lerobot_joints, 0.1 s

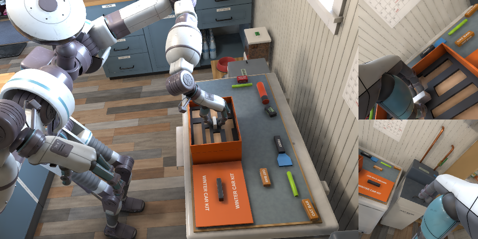R joints 16 76 63 129 91 -106 27, 426 -503 418, 0 -1 -100, 100 0 0, 119, tips 21 -14 152, 30 130 154, 6 130 155. L joints 134 28 -115 120 59 -84 105, 665 24 123, -1 13 -99, -98 -19 -2, 25, tips 22 -35 153, 34 -80 155, 10 -81 154. Torso joints 439. Base. Camera 801 -865 1018, -22 69 -69, 97 19 -13
{"right_j1.pos": 16.0, "right_j2.pos": 75.8, "right_j3.pos": 62.7, "right_j4.pos": 128.7, "right_j5.pos": 90.7, "right_j6.pos": -106.5, "right_j7.pos": 26.7, "right_grip.pos": 100, "right_thumb_x.pos": 21.3, "right_thumb_y.pos": -13.6, "right_thumb_z.pos": 151.9, "right_index_x.pos": 29.9, "right_index_y.pos": 129.6, "right_index_z.pos": 153.6, "right_middle_x.pos": 5.7, "right_middle_y.pos": 130.3, "right_middle_z.pos": 154.5, "left_j1.pos": 134.0, "left_j2.pos": 27.7, "left_j3.pos": -114.6, "left_j4.pos": 119.7, "left_j5.pos": 58.6, "left_j6.pos": -83.7, "left_j7.pos": 105.4, "left_grip.pos": 21, "left_thumb_x.pos": 21.9, "left_thumb_y.pos": -35.0, "left_thumb_z.pos": 153.0, "left_index_x.pos": 33.5, "left_index_y.pos": -80.0, "left_index_z.pos": 154.6, "left_middle_x.pos": 9.6, "left_middle_y.pos": -80.6, "left_middle_z.pos": 154.2, "t1.pos": 438.5, "forward.pos": 0.0, "left.pos": 0.0, "turn_left.pos": 0.0}

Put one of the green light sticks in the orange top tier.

{"right_j1.pos": 16.0, "right_j2.pos": 75.8, "right_j3.pos": 62.7, "right_j4.pos": 128.7, "right_j5.pos": 90.7, "right_j6.pos": -106.5, "right_j7.pos": 26.7, "right_grip.pos": 100, "right_thumb_x.pos": 21.2, "right_thumb_y.pos": -13.5, "right_thumb_z.pos": 151.9, "right_index_x.pos": 30.0, "right_index_y.pos": 129.5, "right_index_z.pos": 153.6, "right_middle_x.pos": 5.7, "right_middle_y.pos": 130.2, "right_middle_z.pos": 154.5, "left_j1.pos": 134.9, "left_j2.pos": 28.0, "left_j3.pos": -113.6, "left_j4.pos": 119.8, "left_j5.pos": 59.8, "left_j6.pos": -84.3, "left_j7.pos": 104.5, "left_grip.pos": 20, "left_thumb_x.pos": 20.9, "left_thumb_y.pos": -36.0, "left_thumb_z.pos": 153.0, "left_index_x.pos": 33.3, "left_index_y.pos": -79.7, "left_index_z.pos": 154.6, "left_middle_x.pos": 9.6, "left_middle_y.pos": -80.9, "left_middle_z.pos": 154.3, "t1.pos": 438.5, "forward.pos": 0.0, "left.pos": 0.0, "turn_left.pos": 0.0}
